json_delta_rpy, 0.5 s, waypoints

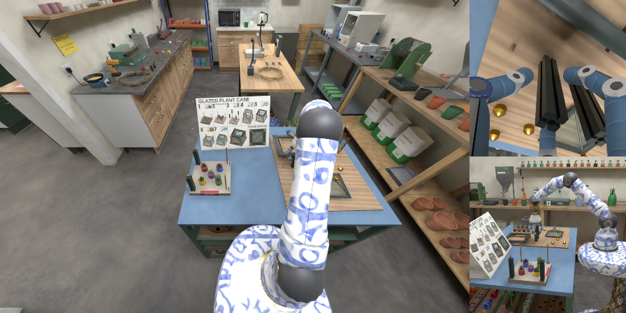R 556 -172 978, -1 -5 -100, 2 -100 5, 38, tips 0 -26 147, 24 14 147, -23 13 147. Base. Head 0 49. Camera 18 151 1605, 66 0 -75, 0 -100 0

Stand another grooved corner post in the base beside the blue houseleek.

{"arm": {"position": {"x": 0.0, "y": 0.0, "z": 0.1}, "grip": 0.14, "thumb": {"thumb_x": 0.0, "thumb_y": 11.5, "thumb_z": 0.0}, "index": {"index_x": -8.6, "index_y": -5.4, "index_z": 0.2}, "middle": {"middle_x": 7.4, "middle_y": -4.2, "middle_z": 0.0}}, "base": {"forward": 0.5, "left": 0.0, "turn_left": 0.0}, "head": {"pan": -0.1, "tilt": 0.0}}
